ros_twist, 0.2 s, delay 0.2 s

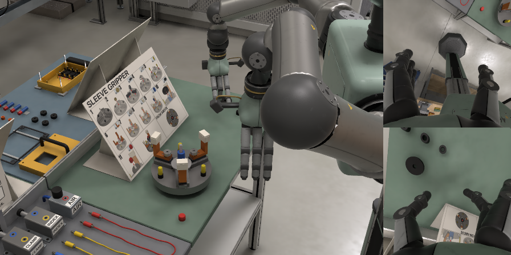R 396 -630 112, -2 1 -100, -17 98 1, 66, tips 0 -43 145, 23 103 129, 0 41 147, -23 102 129. L 311 129 439, 0 0 -100, 0 -100 0, 126, tips 0 76 145, 23 -74 147, 0 -74 147, -23 -74 147. Base. Camera 386 990 1119, 5 -81 -59, -100 -6 -1

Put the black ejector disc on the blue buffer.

right_twist: {linear: {x: -0.048, y: -0.185, z: -0.112}, angular: {x: -0.04, y: -0.03, z: -0.32}}
right_gripper: {position: 0.066}
right_thumb: {thumb_x: 0.000, thumb_y: 0.000, thumb_z: 0.000}
right_index: {index_x: 0.000, index_y: 0.000, index_z: 0.000}
right_middle: {middle_x: 0.000, middle_y: 0.000, middle_z: 0.000}
right_ring: {ring_x: 0.000, ring_y: 0.000, ring_z: 0.000}
left_twist: {linear: {x: 0.000, y: 0.000, z: 0.000}, angular: {x: 0.00, y: 0.00, z: 0.00}}
left_gripper: {position: 0.126}
left_thumb: {thumb_x: 0.000, thumb_y: 0.000, thumb_z: 0.000}
left_index: {index_x: 0.000, index_y: 0.000, index_z: 0.000}
left_middle: {middle_x: 0.000, middle_y: 0.000, middle_z: 0.000}
left_ring: {ring_x: 0.000, ring_y: 0.000, ring_z: 0.000}
cmd_vel: {linear: {x: 0.000, y: 0.000}, angular: {z: 0.00}}
